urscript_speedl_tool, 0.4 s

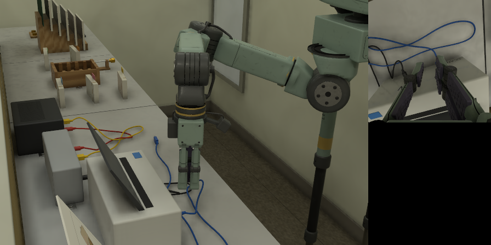R 15 538 950, -2 100 -5, 4 -5 -100, 22. Base. Camera 666, 0 39 92, 100 -1 0

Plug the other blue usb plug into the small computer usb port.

speedl(in_tool([-0.022, -0.104, -0.011, -0.11, -0.08, 1.13]), a=5)
rq_move(219)
set_base([0.000, 0.000, 0.000])
